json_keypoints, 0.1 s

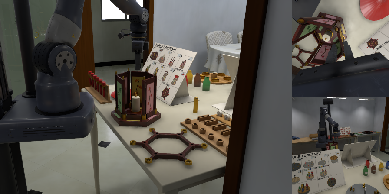R 376 267 222, -1 0 -100, 25 97 0, 22. Base. Camera 216 -892 483, 16 93 -33, 99 -16 1
{"arm": {"points": [376.6, 267.2, 341.7, 370.6, 247.2, 221.7, 380.9, 287.8, 221.7]}, "base": [0.0, 0.0, 0.000]}

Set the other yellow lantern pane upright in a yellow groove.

{"arm": {"points": [396.3, 245.6, 365.2, 391.0, 225.3, 245.2, 399.9, 266.2, 245.2]}, "base": [0.2, -0.2, 0.000]}
